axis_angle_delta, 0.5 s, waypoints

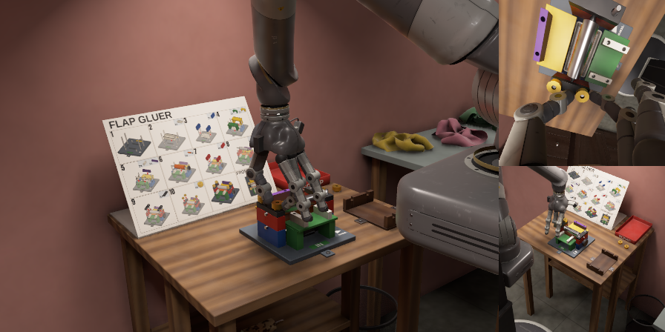R 536 36 124, 0 0 -100, -98 -18 0, 26, tips 0 -26 175, 30 95 176, 0 24 178, -30 97 176. Base. Camera -238 735 547, 74 -60 -32, -64 -77 -4

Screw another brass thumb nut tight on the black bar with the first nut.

position: 0.0 0.1 0.0; rotation: 0.00 0.00 1.00 64.5; gripper: 3.0; thumb: 0.0 -0.1 0.1; index: 0.0 2.4 -1.5; middle: 0.0 0.2 0.0; ring: 0.0 2.5 -1.6
base: 0.0 0.0 0.0
